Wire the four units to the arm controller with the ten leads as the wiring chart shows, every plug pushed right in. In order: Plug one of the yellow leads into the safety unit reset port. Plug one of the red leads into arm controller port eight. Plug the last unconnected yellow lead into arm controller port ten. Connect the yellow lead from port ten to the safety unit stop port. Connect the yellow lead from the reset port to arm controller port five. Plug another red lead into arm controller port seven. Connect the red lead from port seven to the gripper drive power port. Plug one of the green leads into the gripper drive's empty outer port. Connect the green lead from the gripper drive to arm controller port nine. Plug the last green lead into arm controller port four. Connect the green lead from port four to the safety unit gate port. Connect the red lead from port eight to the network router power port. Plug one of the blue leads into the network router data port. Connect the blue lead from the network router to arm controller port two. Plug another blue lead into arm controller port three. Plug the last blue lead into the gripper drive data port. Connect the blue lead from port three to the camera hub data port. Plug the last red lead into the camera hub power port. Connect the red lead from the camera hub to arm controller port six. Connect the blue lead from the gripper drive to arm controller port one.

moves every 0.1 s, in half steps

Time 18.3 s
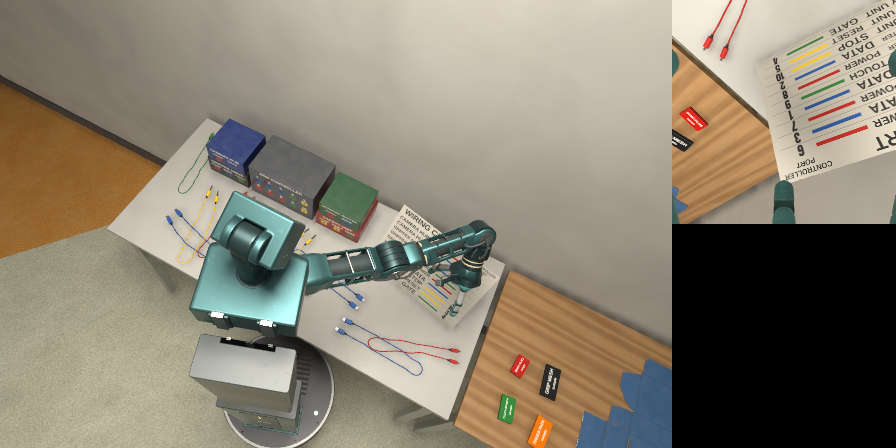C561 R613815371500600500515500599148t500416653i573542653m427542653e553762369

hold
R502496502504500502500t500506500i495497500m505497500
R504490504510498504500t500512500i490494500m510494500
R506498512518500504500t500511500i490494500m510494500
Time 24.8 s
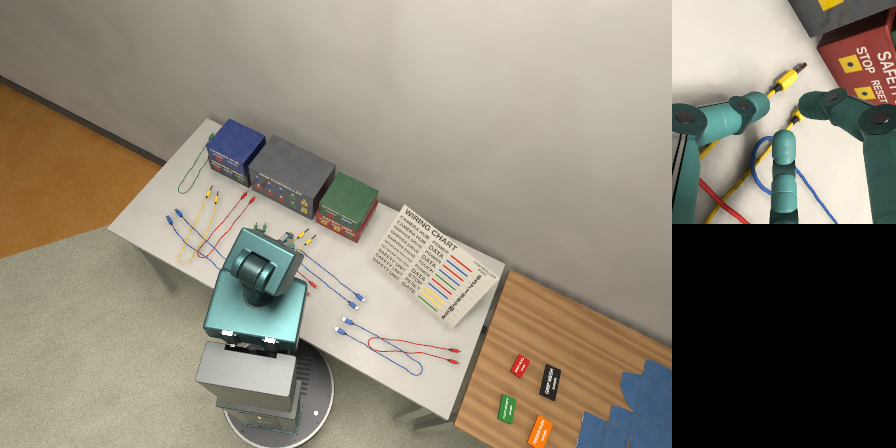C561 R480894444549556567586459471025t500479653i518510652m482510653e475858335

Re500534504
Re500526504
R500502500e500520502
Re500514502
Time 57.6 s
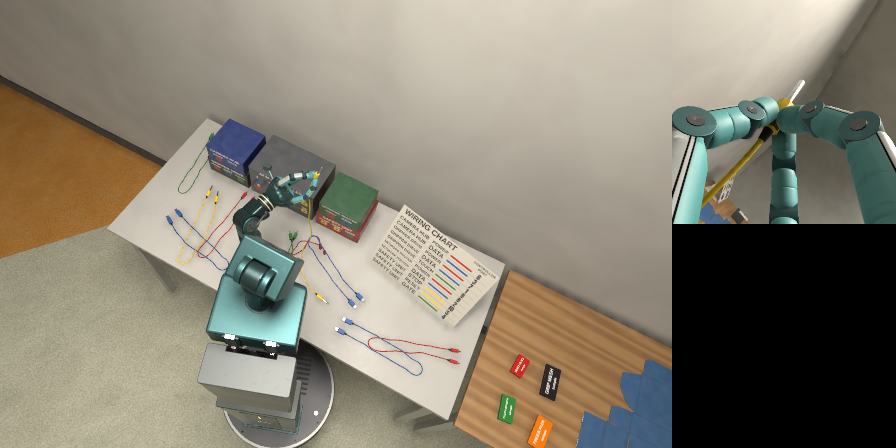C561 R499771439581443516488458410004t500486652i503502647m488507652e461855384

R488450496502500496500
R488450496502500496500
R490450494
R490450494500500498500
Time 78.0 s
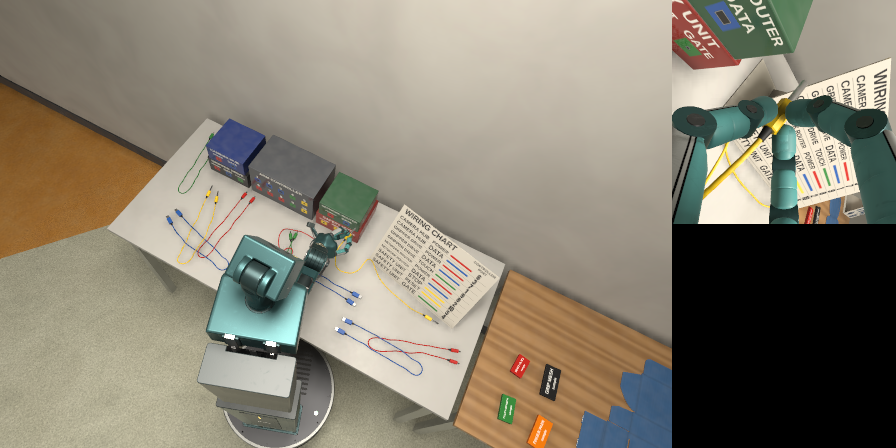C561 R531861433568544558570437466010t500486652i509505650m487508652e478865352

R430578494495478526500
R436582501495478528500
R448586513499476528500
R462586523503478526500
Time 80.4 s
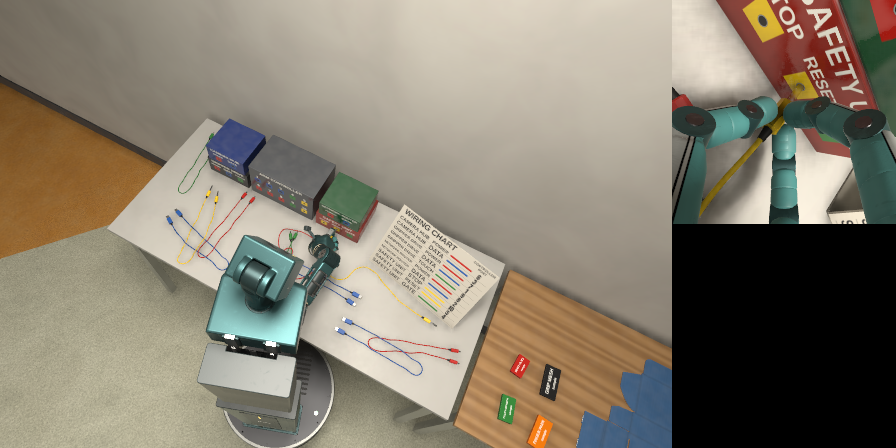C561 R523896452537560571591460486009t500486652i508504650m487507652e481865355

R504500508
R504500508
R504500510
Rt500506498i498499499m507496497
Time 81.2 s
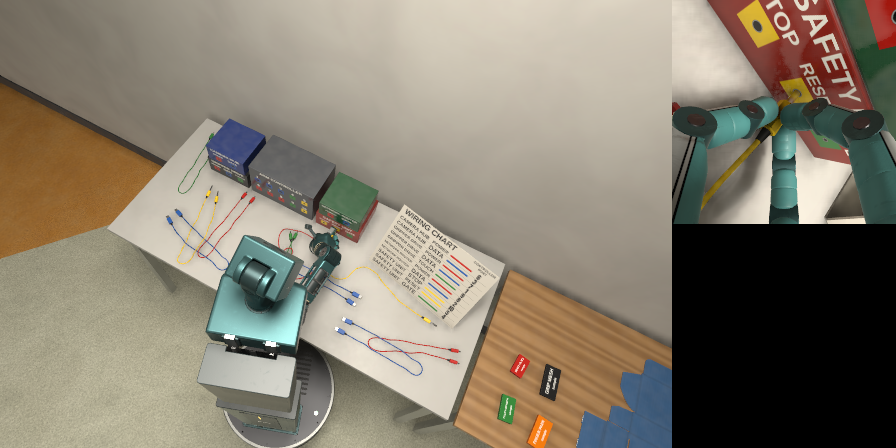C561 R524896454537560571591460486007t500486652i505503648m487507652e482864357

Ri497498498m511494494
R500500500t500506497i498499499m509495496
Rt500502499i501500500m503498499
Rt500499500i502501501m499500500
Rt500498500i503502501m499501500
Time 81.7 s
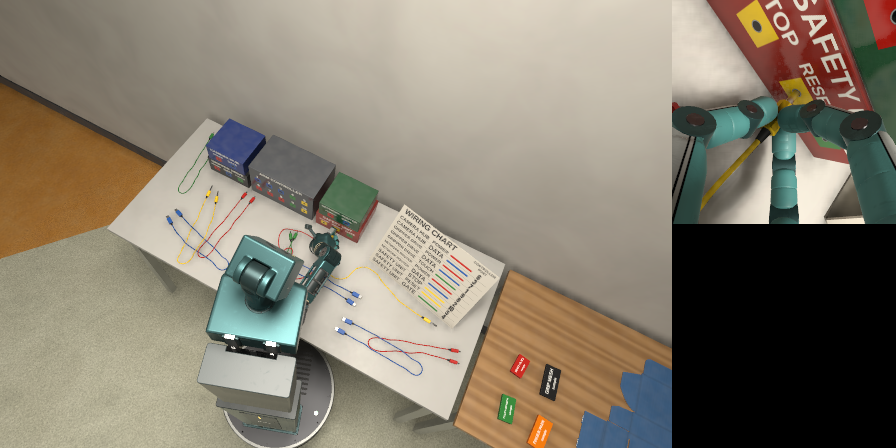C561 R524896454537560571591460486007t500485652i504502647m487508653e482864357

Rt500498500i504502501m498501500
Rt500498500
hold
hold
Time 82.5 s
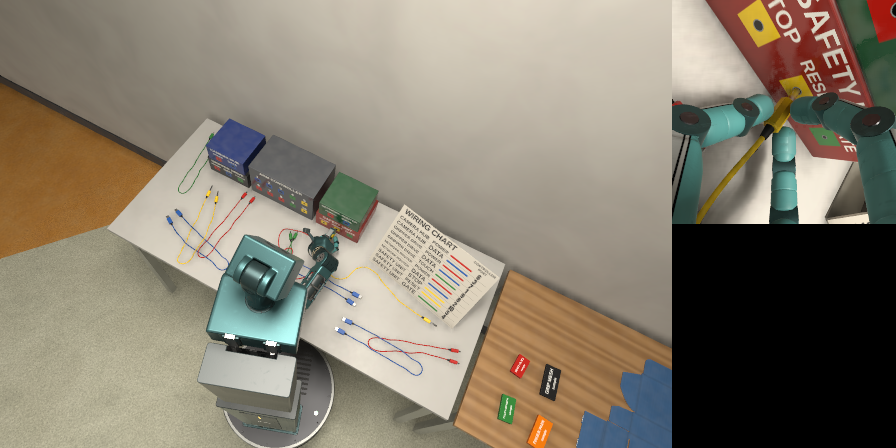C561 R523897453539553575589458483016t500482652i512507651m485509653e479865353

R492504482524502487500t500502501i501500502m502499500
R492510484524500487500t500503499i498499500m504498498
R494514486520500490500t500501500i500500501m502499500
R496508492512500494500t500502499i498499499m503498499
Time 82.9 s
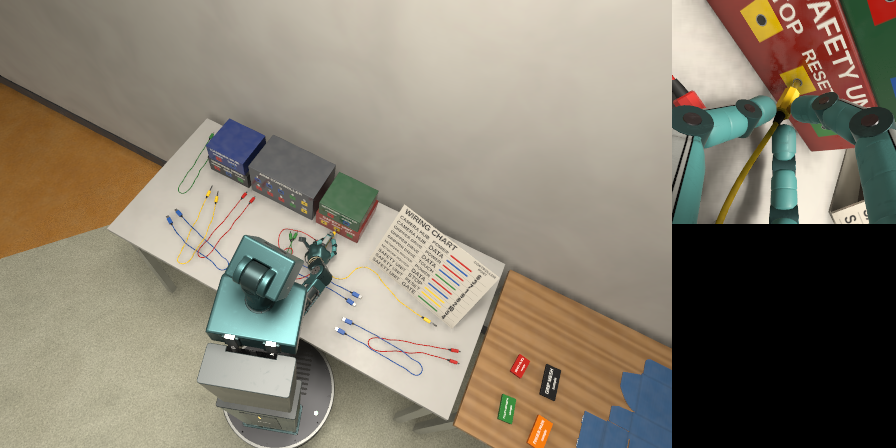C561 R522898450544536582585453475014t500484652i513508652m487507652e473866344

Rt500500501i500500501m500500501
hold
R500502500500500500500t500501501i499499501m501499501
Rt500501499i498499499m501499499
R500500500t500505498i494496497m506496497
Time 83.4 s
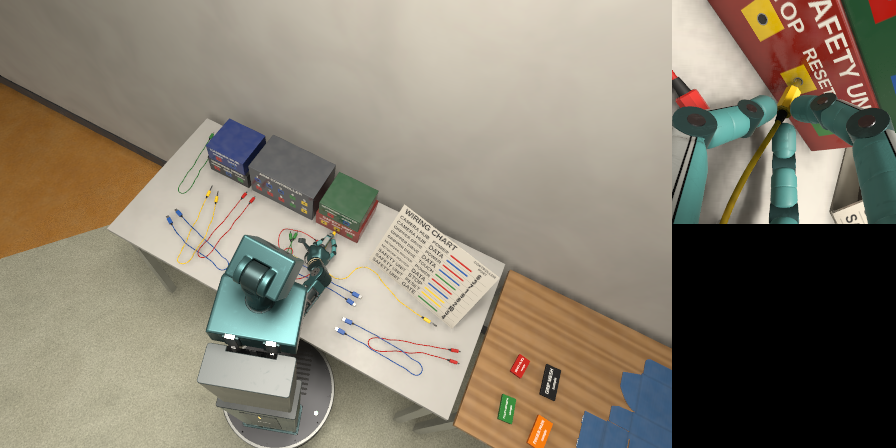C561 R522898449544534583584453474012t500485653i512507653m488507653e473866344

Rt500503500i497499500m502499500
Rt500501499i498499499m502499499
Rt500504498i495497497m505497497
Rt500504498i495497497m506497497
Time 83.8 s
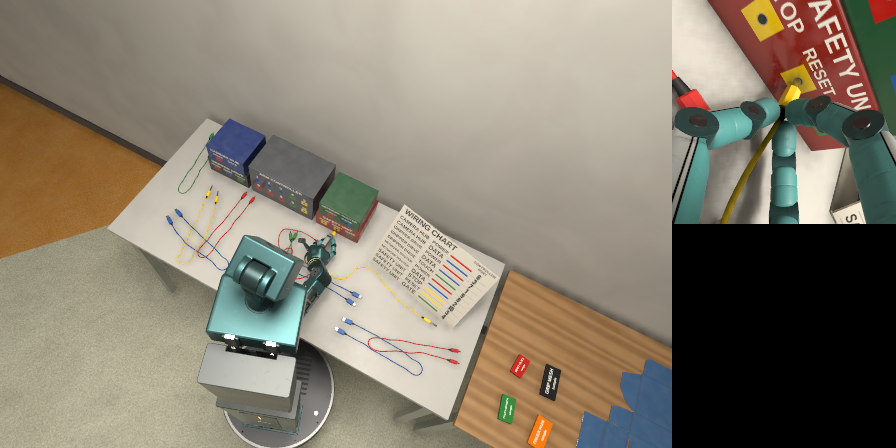C561 R522898449544534583585453474005t500488651i508505651m491505651e473866344

R500498500t500503499i497498499m504498498
Rt500503499i497498499m505497498
R500496500t500504498i496497498m506497497
R500494500t500505498i495497497
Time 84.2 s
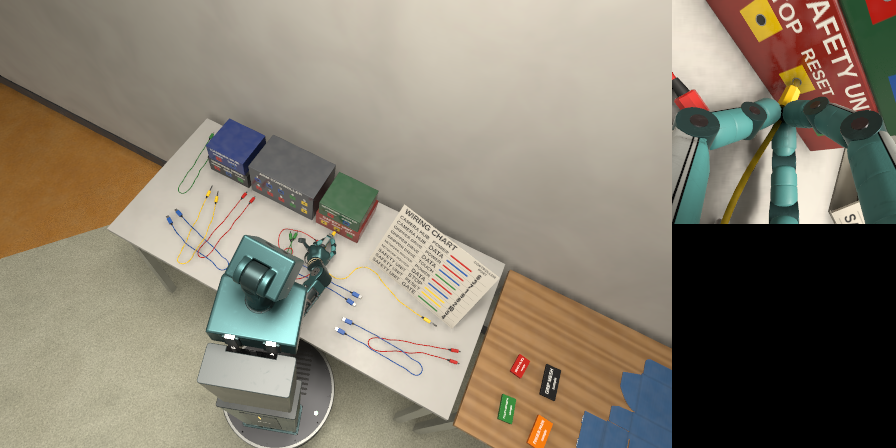C561 R522898449544534583585453474003t500488651i507504651m491505651e473866344

hold
R502498502m506496497
R504498506
R506498510
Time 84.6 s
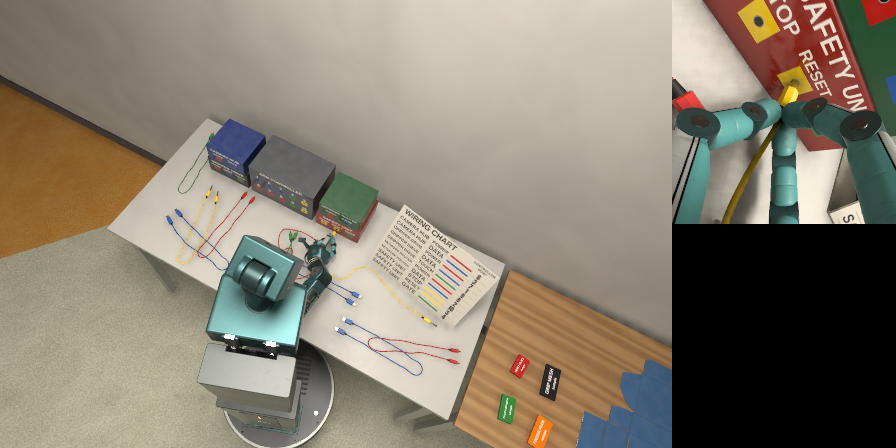C561 R522897450544535583585453474003t500488652i506504650m491505651e473866344

R508500516t500506497i495497497m508495496
R510500518t500507497i494496497m509495495
R510498520i493496496
R510498518
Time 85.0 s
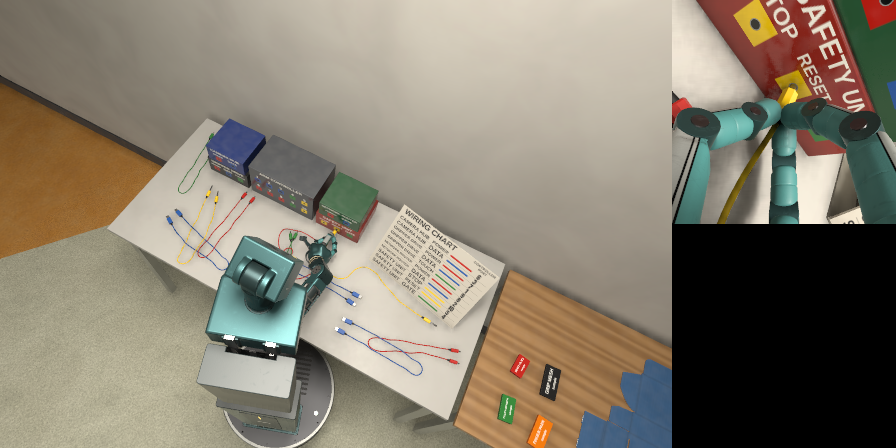C561 R523897451544535583585453475002t500489651i505503649m491505651e474866346

R508498516
R508500514
hold
hold
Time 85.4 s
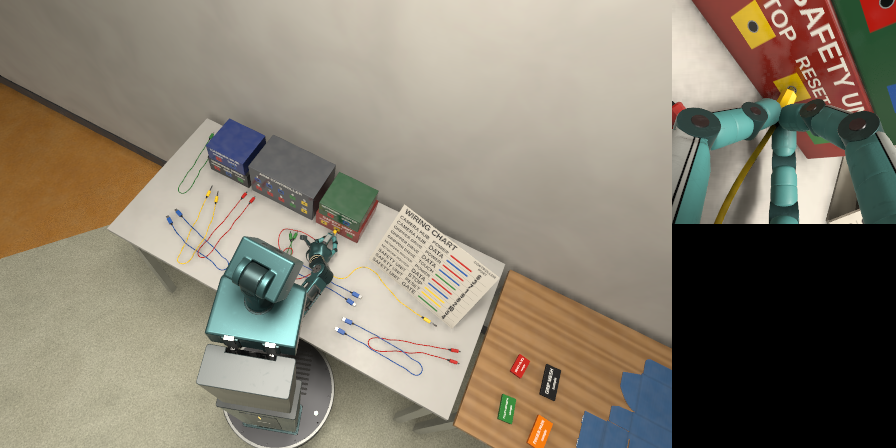C561 R523898452544535583585453474001t500489651i504502649m491505652e475866347

hold
R508498512
R508498516
R510500518
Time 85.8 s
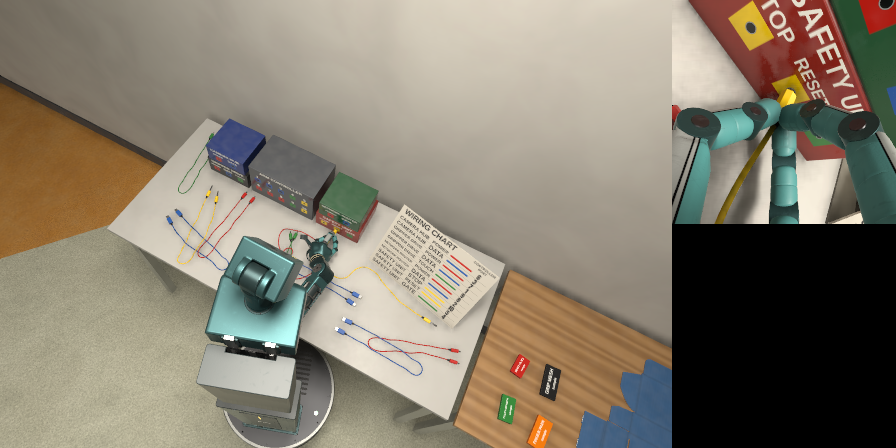C561 R524897453544535583585453474001t500489651i504502649m491505652e475866347

R510500520
hold
hold
hold
R504500506t500511494i491495494m515491490
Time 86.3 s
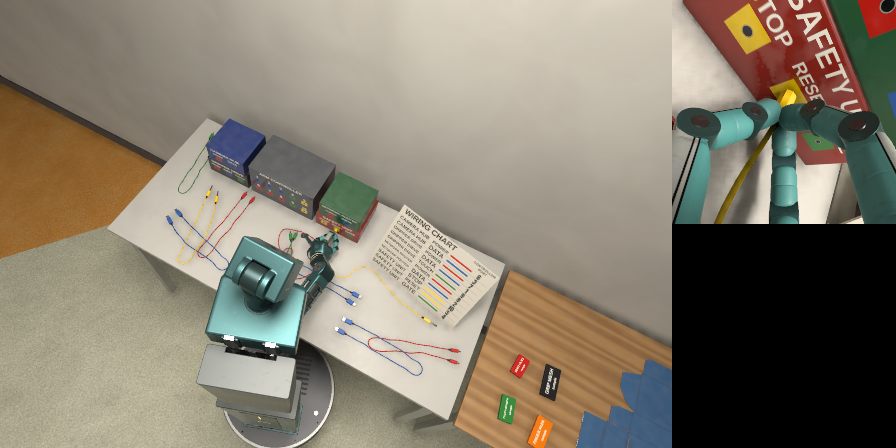C561 R524897454544535583585453474001t500489651i504502649m491505652e476866348

R502500502t500512493i489494493m516491489
Rt500508496i494497496m511493493
Rt500500499i503502501m502499498
Rt500494501i510506503m495503500
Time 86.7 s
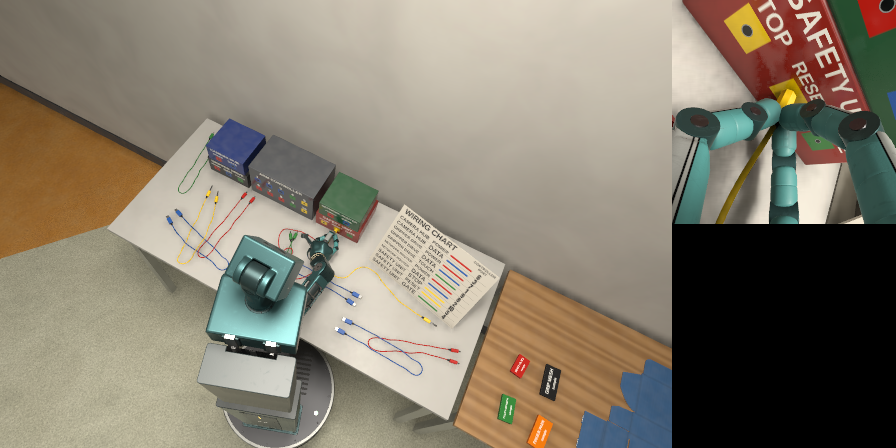C561 R524897454544534583585453474001t500489651i504503649m491505651e476866348

Rt500493501i511506504m494504501
Rt500494502m493504502
R500500500t500496501i505503502
R496492494t500496500i504503500m496502500
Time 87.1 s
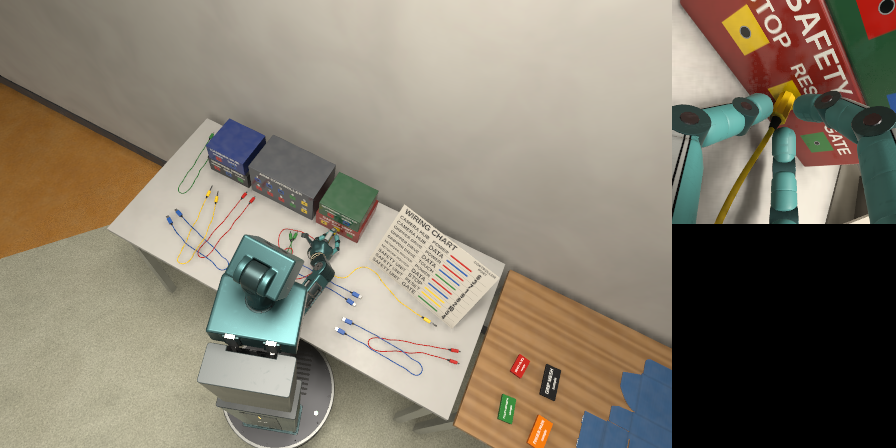C561 R524897454544534583585453474020t500481653i515509653m484509653e476866348

R492484486i503502500
R488474478492500504500
R487468474484500508500
R487470474484500508500
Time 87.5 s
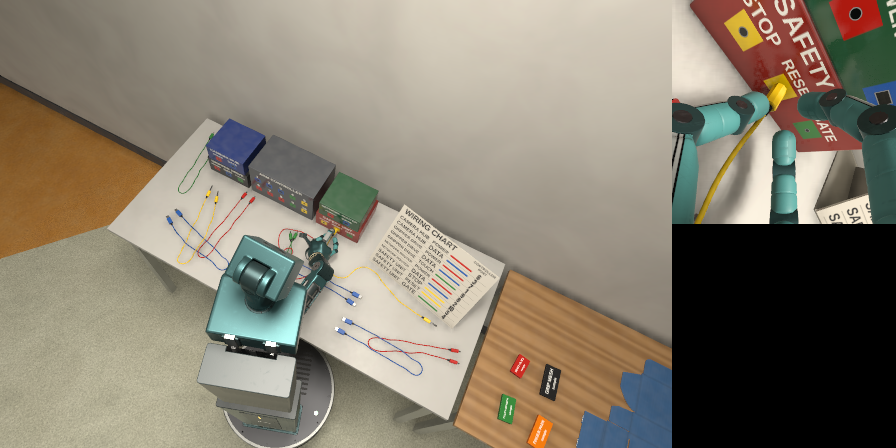C561 R522891449543542580586455478025t500479652i518510652m482510652e474866346

R489476476486502508500
R492482482488502506500
R494486488490500504500
R496492494
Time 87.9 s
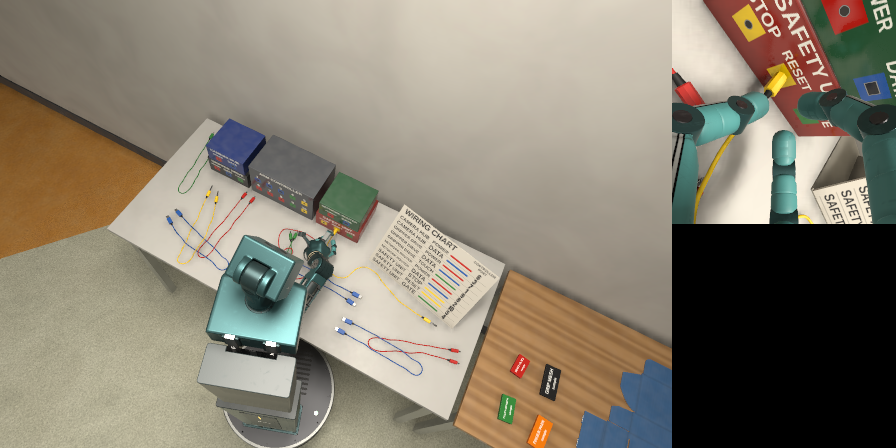C561 R520888446541550576588457481025t500479652i518510652m482510652e474866346

hold
hold
hold
R494490484500496500500
R487480466498494500500
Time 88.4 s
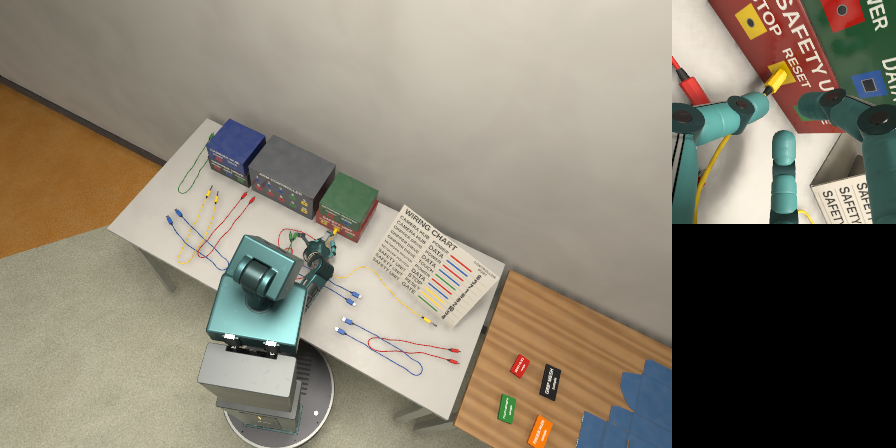C561 R519887443540550577588457483025t500479652i518510652m482510652e474866345

R481482444498492502500
R478490428498488502500
R474508419496486502500
R474524415494486502500
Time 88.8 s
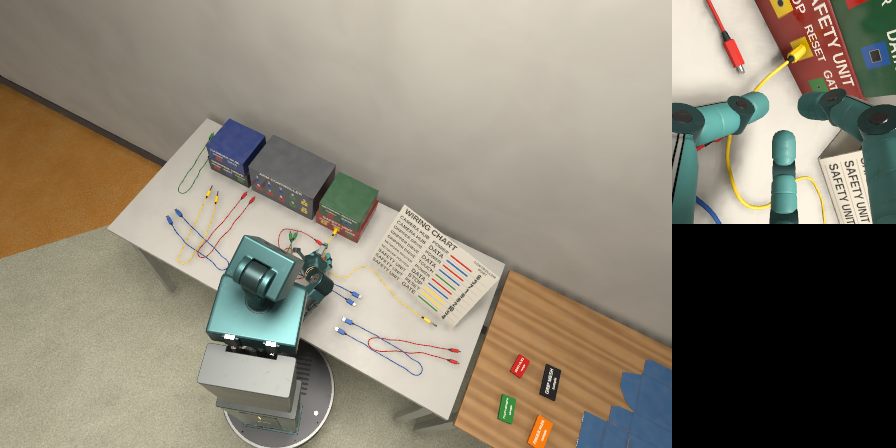C561 R514886427532553579590458492025t500479652i518510652m482510652e466865338

R476532421494486500500
R479532432496486500500
R485532452496488502500
R493528472498490502500
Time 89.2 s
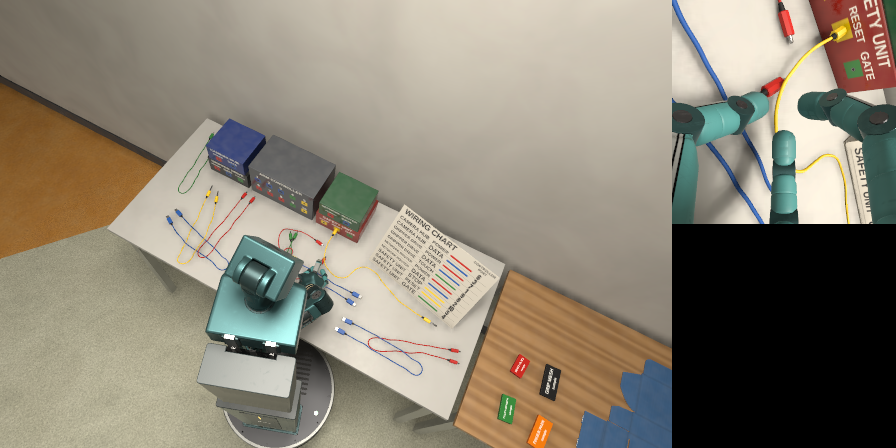C561 R509893414524555580591458502025t500479652i518510652m482510652e457863334

R498516488
R500506498
hold
R500500500
R500500502498502500500t500502500i498499500m502499500
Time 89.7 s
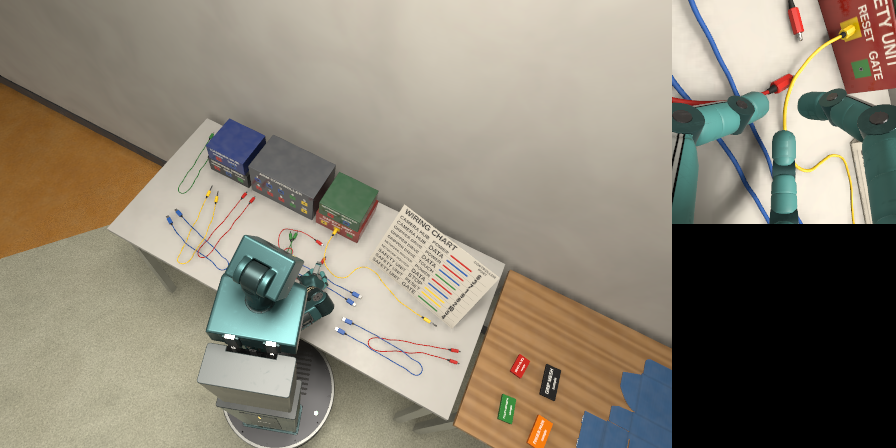C561 R509894414522555580591459503025t500479652i518510652m482510652e456863335

R502506510498506500500t500504500i496498500m504498500
R504510520500512500500t500504500
R503514528500516500500t500502499i497498499m502499499
R503516532498518500500t500505498i493496497m506496497
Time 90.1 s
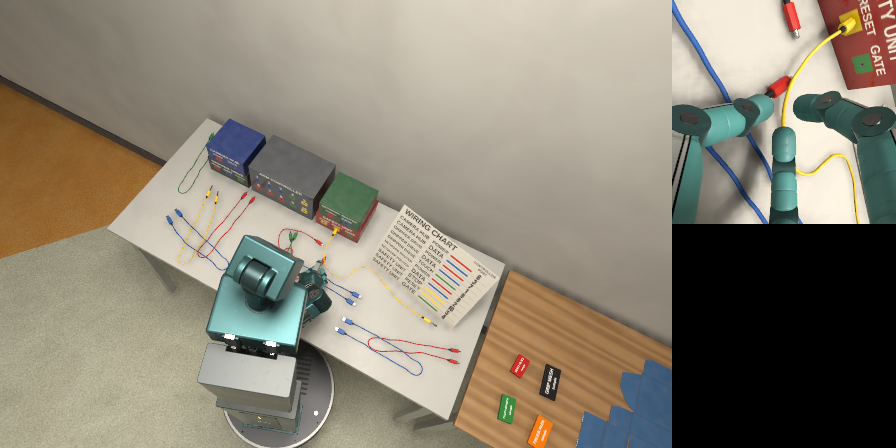C561 R510896417527556578591459498018t500482652i515508652m485509652e457863333

R503516530498516500500t500501500i499499500m501499500
R505516524500514500500t500503499i496498498m504498498
R504518514t500505498i494496497m506496497
R502520508500504500500t500499501i503502501m498501501
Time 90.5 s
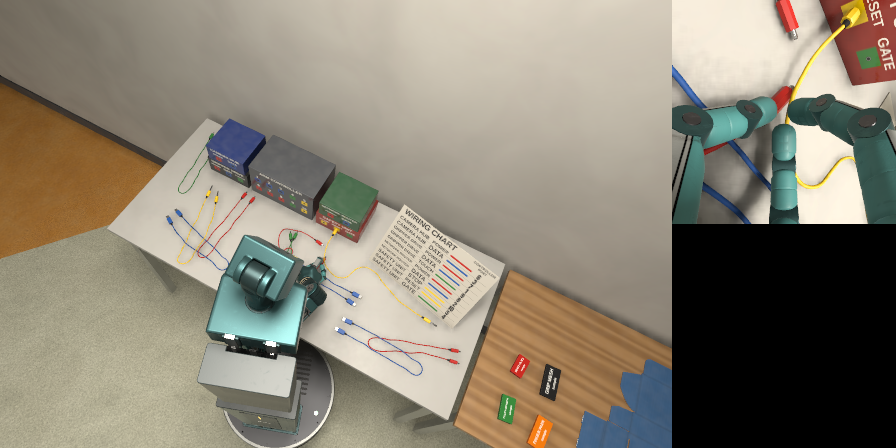C561 R511900422536557574590459488010t500485651i511506651m488507650e460863331

R502522504m496502503
R502520502
R502512502
hold
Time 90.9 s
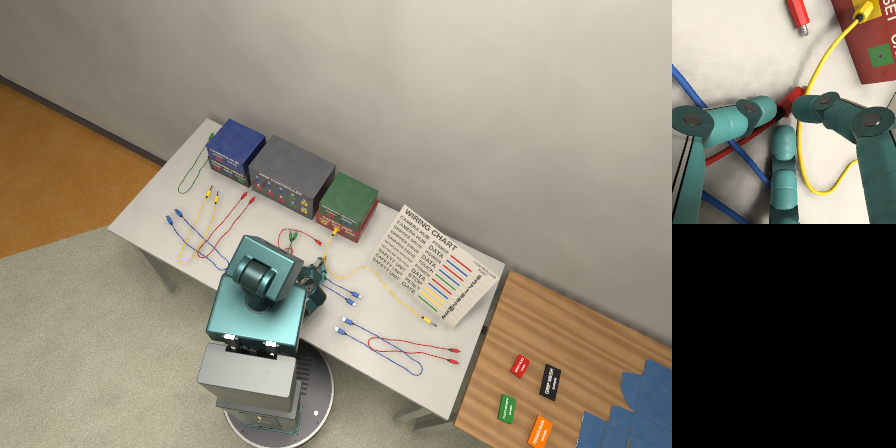C561 R512904423537556574590459487015t500485652i514508652m486508652e460863331

hold
Rt500501500i498499500m502499500
R500504500t500504500i496498500m504498500
hold
Rt500503501i496498500m504498500
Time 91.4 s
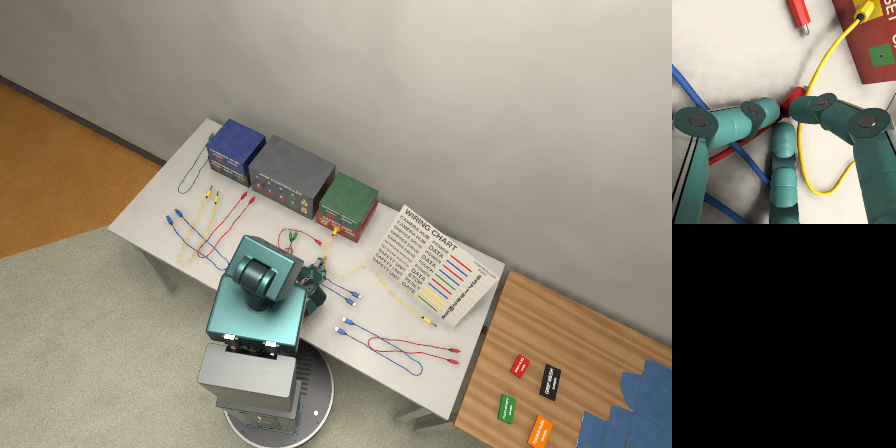C561 R512904423537556574590459487010t500487652i512507652m489506652e460863331

R500502500t500503501i496498500m504498500
R500504500t500504500i496498500m504498500
Rt500505500i496498500m500500499
Rt500499500i496498500m499500499
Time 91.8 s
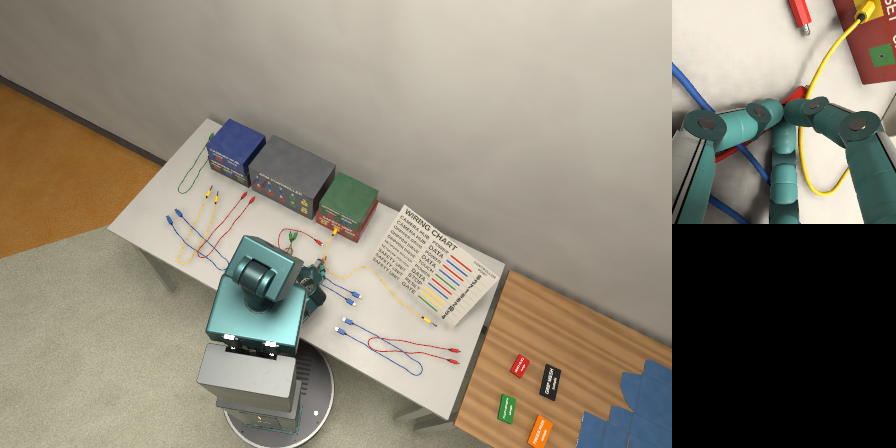C561 R511904423537556574590458487002t500490653i508504652m491505653e460863331

R500504502500498500500i496498500
R496502504500496500500i495497500
R490500506500492500500t500502499i498499498m501499499
R484500508498490500500t500506497i494496495m506497497
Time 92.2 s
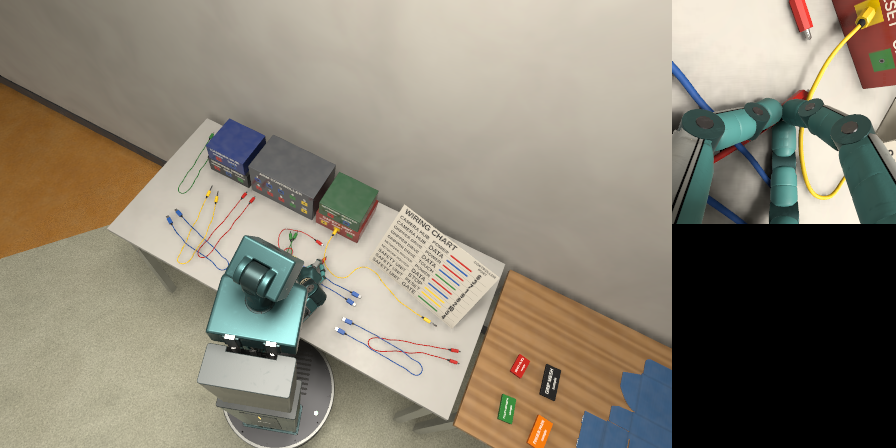C561 R511904424535556575590458490003t500489653i506503654m490506652e460863331

R484500508498490500500t500507497i492496494m507496496
R486500508500490500500
R486500508500490502500
R486502508500490502500
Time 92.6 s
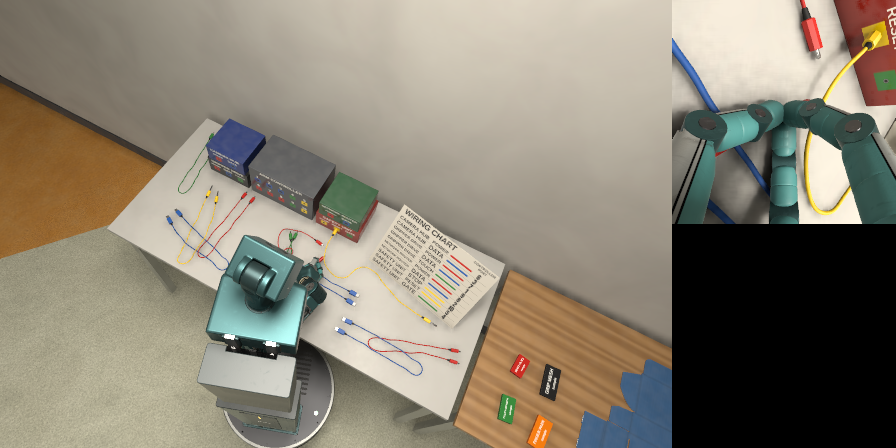C561 R507904426529557577591458496000t500492652i506503652m491505652e462864332

R486502508500490500500i493496496m506497497
R484502508500490500500t500504499i494497497m505497498
R486500508500492500500t500505498i493496496m506497497
R486500508500492500500
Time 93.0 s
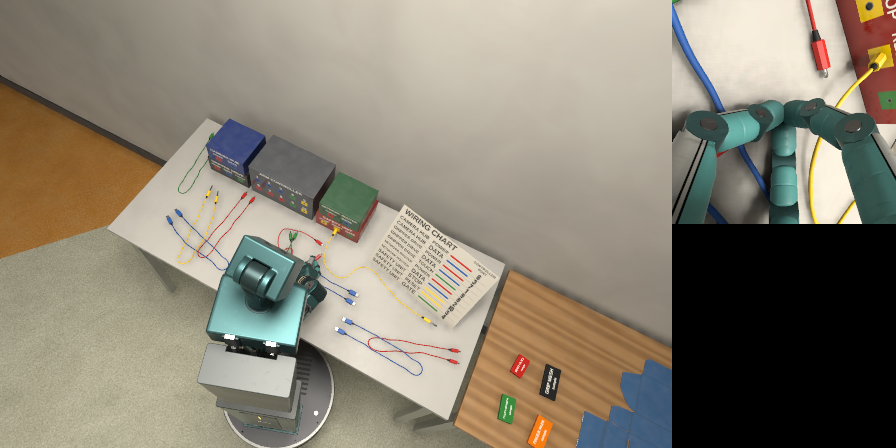C561 R504904427524556579591458502000t500492652i506503652m491505652e463864333

R488500508500492500500m506496497
R494500504500494500500
Rt500506497i491495495m506496497
R500500500t500504498i494497497m503498498
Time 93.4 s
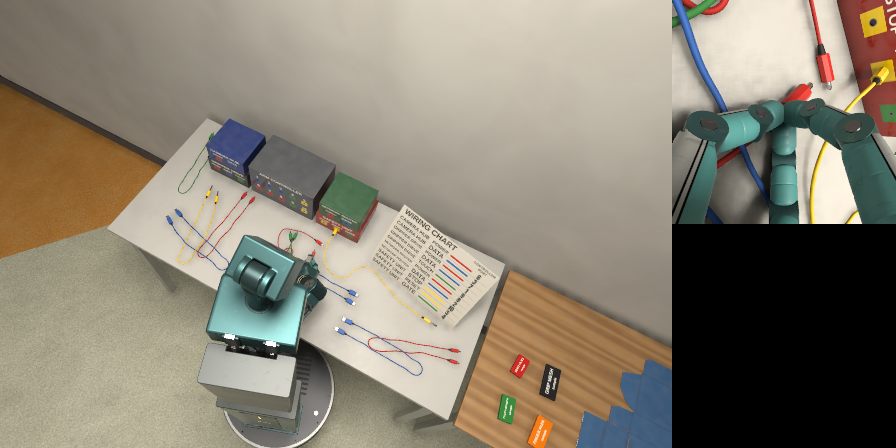C561 R502904428520556580591458506000t500492652i506503652m492504651e463864333

Rt500503498
Ri495497497
Rt500500499i498499498m500500499
R500498500t500494500i505503499m496503500
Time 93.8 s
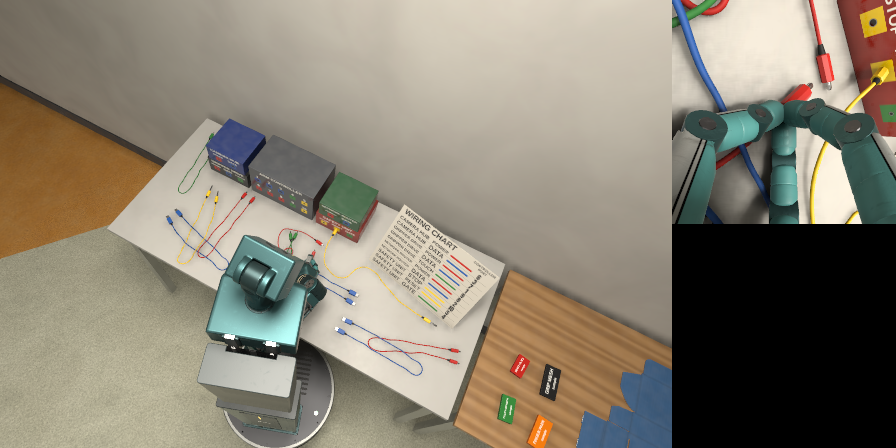C561 R502904428520556580591458506000t500492652i506503652m492505651e463864333

R500496500t500491500i509505500m492504501
R500494500t500491501i509505501
R500486500i507504501
R500476500
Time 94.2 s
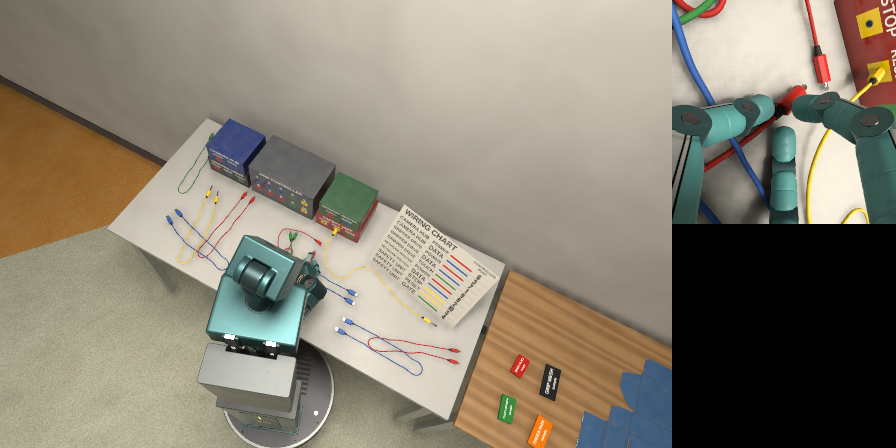C561 R502902428521556580591458506018t500482652i515508653m485509652e463864333

R500474494498500502500t500497500i503502500m497502501
R498478484496500502500
R495478472492500502500i502501500m498501500
R491480464490500502500
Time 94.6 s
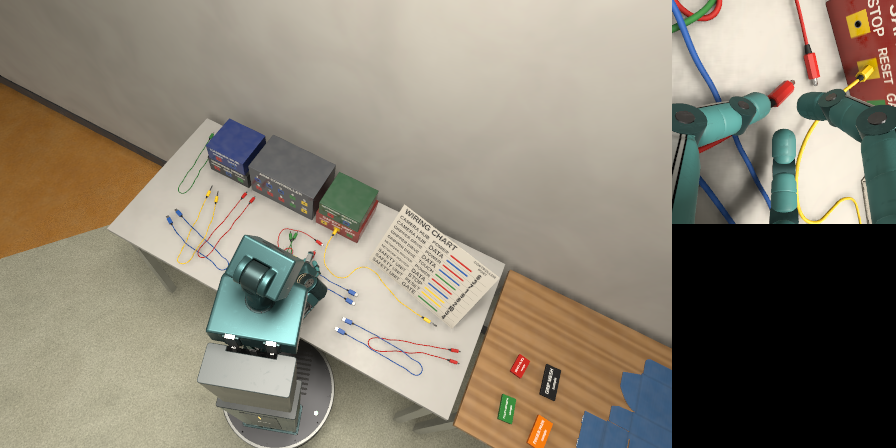C561 R502897425520559578591460508024t500480652i517510653m483510653e462864333

R493482466492500502500
R493488474494500502500
R498494486496500500500
R500498496
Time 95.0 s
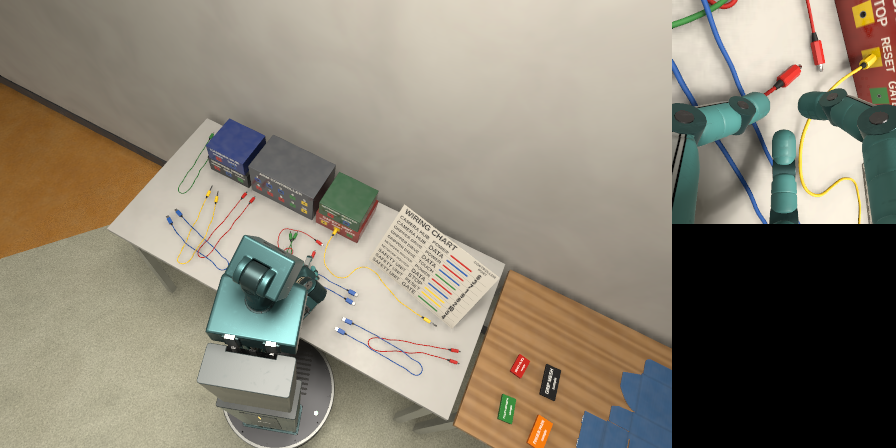C561 R500895419519563575592461509024t500479652i518510653m482510652e460863331

hold
hold
R504502520502504500500
R509502540506508500500
